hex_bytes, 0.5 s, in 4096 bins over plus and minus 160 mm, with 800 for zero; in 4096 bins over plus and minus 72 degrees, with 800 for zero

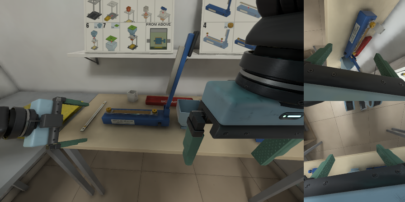R 120 164 90, 0 100 0, -100 0 0, 110. L -235 249 253, 43 62 65, -9 -69 72, 110. Base. Camera 1153, 0 54 84, 100 0 0

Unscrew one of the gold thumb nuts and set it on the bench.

800800800800800800000800800800800800800000CFD4AE802
